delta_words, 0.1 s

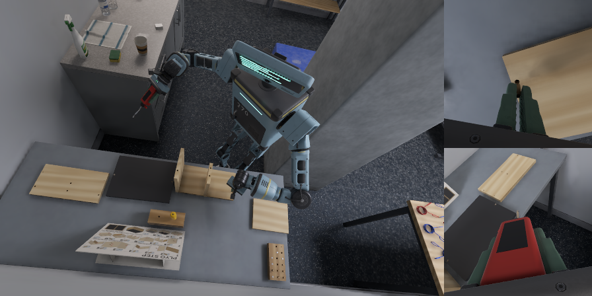R -262 937 796, -59 65 -48, -63 0 78, 42. L 265 1233 390, 1 100 -2, -80 2 60, 6. Base. Camera 2058, 13 87 48, 99 -15 0

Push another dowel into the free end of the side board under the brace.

R up 1 tipaway 0 close 10 L down 2 close 6 B500500500
